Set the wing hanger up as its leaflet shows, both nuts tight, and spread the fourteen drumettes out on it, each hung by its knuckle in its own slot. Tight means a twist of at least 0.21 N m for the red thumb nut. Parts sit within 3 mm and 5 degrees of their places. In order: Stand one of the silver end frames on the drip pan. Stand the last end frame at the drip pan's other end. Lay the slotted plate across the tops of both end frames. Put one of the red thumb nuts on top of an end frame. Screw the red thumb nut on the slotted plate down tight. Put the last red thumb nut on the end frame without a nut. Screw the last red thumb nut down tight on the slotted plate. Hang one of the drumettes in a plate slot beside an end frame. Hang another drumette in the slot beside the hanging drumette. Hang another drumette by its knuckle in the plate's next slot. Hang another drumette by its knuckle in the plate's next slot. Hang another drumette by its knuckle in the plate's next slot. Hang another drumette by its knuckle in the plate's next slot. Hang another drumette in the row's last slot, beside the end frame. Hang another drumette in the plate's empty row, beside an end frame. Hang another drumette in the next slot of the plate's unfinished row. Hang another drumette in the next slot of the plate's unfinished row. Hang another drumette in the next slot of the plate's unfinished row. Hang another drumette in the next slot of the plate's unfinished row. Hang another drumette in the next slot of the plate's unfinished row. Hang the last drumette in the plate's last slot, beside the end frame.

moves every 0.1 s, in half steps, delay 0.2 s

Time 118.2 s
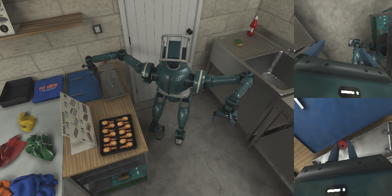C547 R362765571499600501502499600026e436715593 L611745412501600501406500533110e660699468

R586426440499542498500e542450517
R591438431499550498500e539450511
R593456423499560498500e533460508
R594476416499572498500e527468504
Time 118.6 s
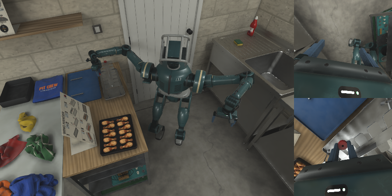C547 R380747559499600501528499596026e445706597 L611745412501600501406500533110e660699468

R588496417499576498500e513482500
R576512420497574499500e503488496
R564522431497568499500e498484492
R551526442497558499500
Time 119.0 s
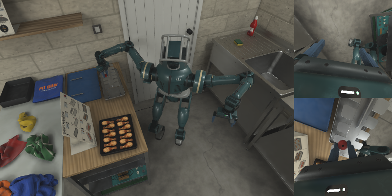C547 R399743542499600501572500570026e448701597 L611745412501600501406500533110e660699468

R538524456497544499500
R527518468499532498500
R515512481499520498500
R507506492
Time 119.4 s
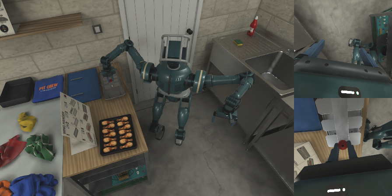C547 R409748531499600501593500538026e448697595 L611745412501600501406500533110e660699468

R501502497497502499500
hold
hold
hold
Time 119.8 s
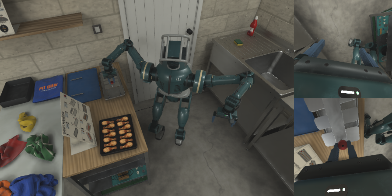C547 R410749529500600500595500532026e448696595 L611745412501600501406500533110e660699468

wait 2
R499506498
R495514496501500502500
R495520496
R495520496
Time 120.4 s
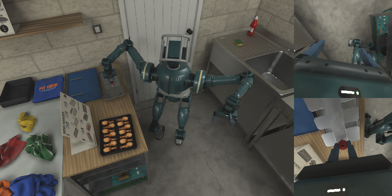C547 R410751529500600500595500532026e447697594 L611745412501600501406500533110e660699468

R496516497
R497512499
R500508500
R500508500
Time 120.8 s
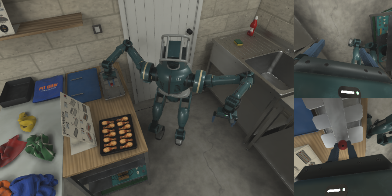C547 R409754528499600500595500532026e446697594 L611745412501600501406500533110e660699468

hold
hold
hold
hold
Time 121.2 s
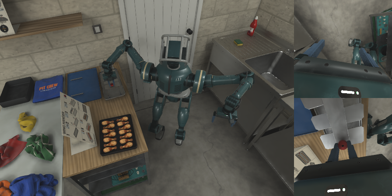C547 R409755528499600500595501532026e446697594 L611745412501600501406500533110e660699468

hold
R500504500500516500500
R500506500500532500500
R500506500500538500500e501494497
R500506500500536500500
R500506500500536500500
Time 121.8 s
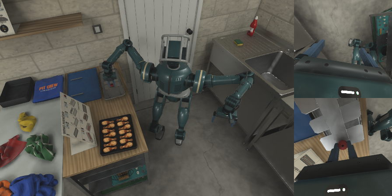C547 R409756528499600500599501513026e446696594 L611745412501600501406500533110e660699468

R500506500500534500500
R500502500500522500500
R503502501501508502500
hold
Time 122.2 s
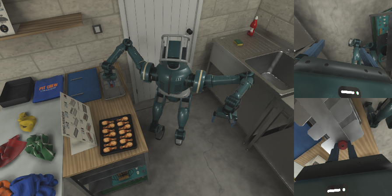C547 R409757528500600501600500491026e447694593 L611745412501600501406500533110e660699468

hold
hold
R501502502501454502515
R501500502500410500511e489534510
R501500502502392499500
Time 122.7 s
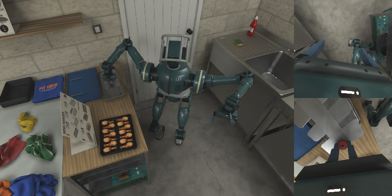C547 R409757528500600501600500502026e447694593 L611745412501600501406500533110e660699468

R500498500501390502500
R500498500501390502500e490532507
R499498503502392499500
R499500503502392499500
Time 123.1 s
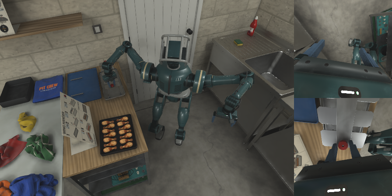C547 R409757528499600501568500574037e444702595 L611745412501600501406500533110e660699468

R500500500500390500500e491528505
R500500500500390500500
R500500500502392499500e490526503
R500502500502392499500
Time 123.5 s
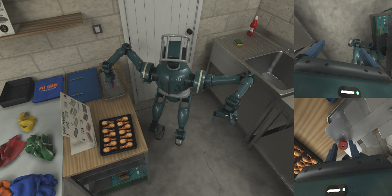C547 R409757529499600500493500600037e442708596 L611745412501600501406500533110e660699468

R500500500502392499500e489528501
R500500500502392499500
R500500500502390499500
R500500500502390499500e497506499
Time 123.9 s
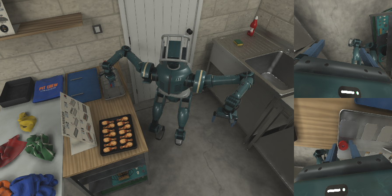C547 R409757529499600501424499565037e440713596 L611745412501600501406500533110e660699468

R500500500500392500500e503498501
R500500500499392498500
R501500502501392497500
R500500500502392499500e499498498
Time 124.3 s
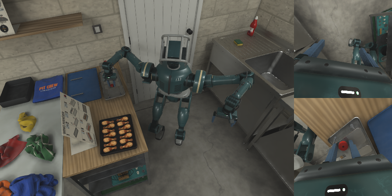C547 R409757529499600501401499489037e440714596 L611745412501600501406500533110e660699468

R500500500502390499500
R500500500502390499500e501500502
R498500501500392500500e504490500
R500500500500392500500
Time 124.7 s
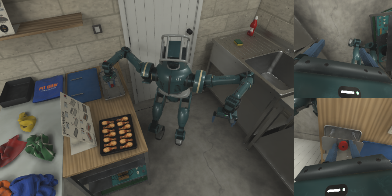C547 R409757529499600501439500421037e440715596 L611745412501600501406500533110e660699468

R500500500502390499500
R500500500502390499500e499498498
R500500500501392497500
R500500500502392499500
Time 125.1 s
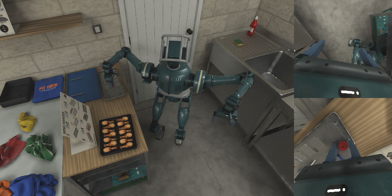C547 R409757529499600501516501401037e440714596 L611745412501600501406500533110e660699468

R500500500502398499500
R500500500500436500500
R500500500500476500500
hold
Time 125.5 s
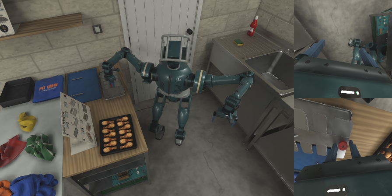C547 R409757529499600501574501432037e439716596 L611745412501600501406500533110e660699468

hold
hold
R500500500500500500478
hold
hold
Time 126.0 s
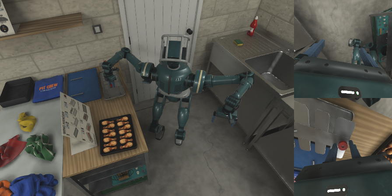C547 R409757529499600501575501434036e439716596 L611745412501600501406500533110e660699468

hold
hold
hold
R500500500500524500500
R500502500500568500500
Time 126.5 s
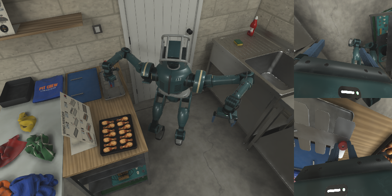C547 R409757529499600501575501434026e439716596 L611745412501600501406500533110e660699468

R500502500498598501500
R500504500498608501500e507484501
R500504500498608501500
R500504500498608501500
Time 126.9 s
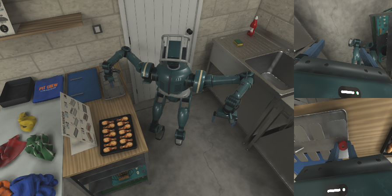C547 R409757529499600501522501402026e440713596 L611745412501600501406500533110e660699468

R500504500498610501500
R500504500498610501500
R500504500498608501500e508480498
R500504500499608503500
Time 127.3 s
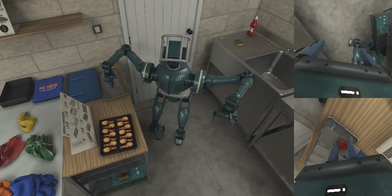C547 R409757529500600501445501417026e442707596 L611745412501600501406500533110e660699468

R500504500499608503500
R502504499499610503500
R500504500499610503500
R500504500499608503500
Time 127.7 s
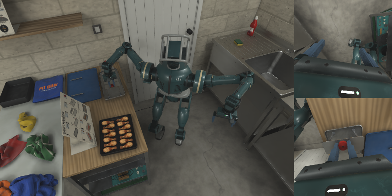C547 R409757529500600501402500482026e444701595 L611745412501600501406500533110e660699468

R500504500499608503500e513472495
R500504500499608503500e510484497
R500504500499608503500e504496500
R502504499500608504500e503498501
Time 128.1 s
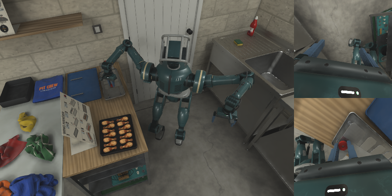C547 R409757529501600501419500559026e446696593 L611745412501600501406500533110e660699468

R502504499500610504500e501500502
R500504500499610503500e501502502
R500504500499608503500e501504502
R500504500499608503500e504492498
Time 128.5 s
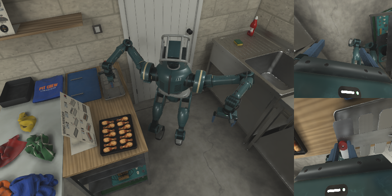C547 R409757529500600501487499599026e446696594 L611745412501600501406500533110e660699468

R500504500498608501500e499500498
R500504500498608501500e502498499
R500504500498608501500e497506499
R500504500498610501500e502496499
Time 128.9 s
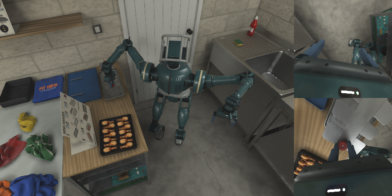C547 R409757529499600501562500578026e447695593 L611745412501600501406500533110e660699468

R500504500498610501500
R502504499498608501500
R502504499498584501500e511476490
R500504500500542500500
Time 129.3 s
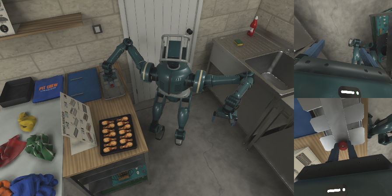C547 R409757529499600501600501509026e448691592 L611745412501600501406500533110e660699468

hold
hold
hold
hold
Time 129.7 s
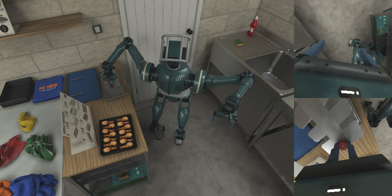C547 R409757529500600501600500490026e449690591 L611745412501600501406500533110e660699468

R500500500500500500500
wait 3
R500502500500454500515
R500502500500410500511
R500500500500392500500e485542514
R500498500502392499500
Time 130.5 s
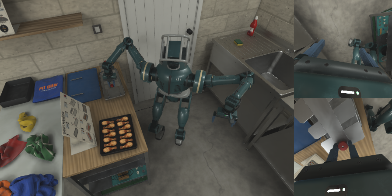C547 R409757529499600501597501522039e448692593 L611745412501600501406500533110e660699468

R500500500502392499500
R500500500502392499500
R500500500502392499500e488532506
R500500500502392499500
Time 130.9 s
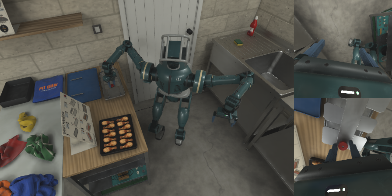C547 R409757529499600501551500586037e445700595 L611745412501600501406500533110e660699468

R500500500502392499500
R500500500502392499500e488532504
R500502500501392497500
R500502500501392497500
